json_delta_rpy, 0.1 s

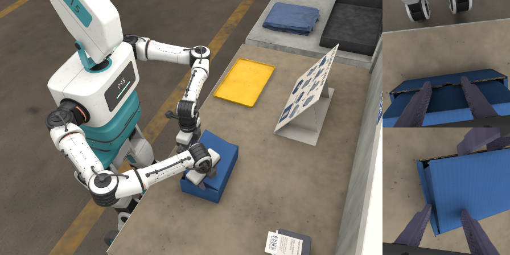R 520 -115 105, -1 29 -96, 38 89 27, 60. L 410 -15 99, 0 -1 -100, 4 100 -1, 60. Base. Camera 794 -794 1187, -29 62 -73, 93 36 -7

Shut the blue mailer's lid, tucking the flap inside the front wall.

{"right": {"position": {"x": 0.1, "y": 0.1, "z": -0.5}, "rotation": {"roll": -0.5, "pitch": 0.0, "yaw": -0.1}}, "left": {"position": {"x": -3.1, "y": 0.3, "z": 12.5}}}
